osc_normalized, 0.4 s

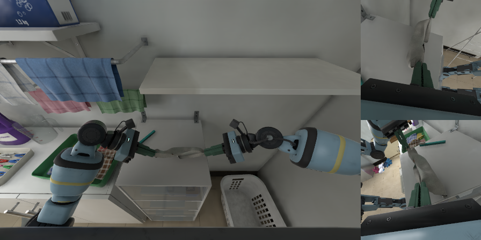R 415 -109 977, 7 85 -53, 98 -17 -14, 2. L 411 115 979, 6 -75 -66, -100 -7 -1, 2. Base. Head 0 43. Camera 151 0 1399, 73 0 -68, 0 -100 0

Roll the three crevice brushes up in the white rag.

[-0.104, 0.002, 0.089, 0.000, 0.000, 0.000, 0.90, -0.102, 0.000, 0.085, 0.000, -0.002, -0.010, 1.00, 0.000, 0.000, 0.000, 0.000, 0.000]
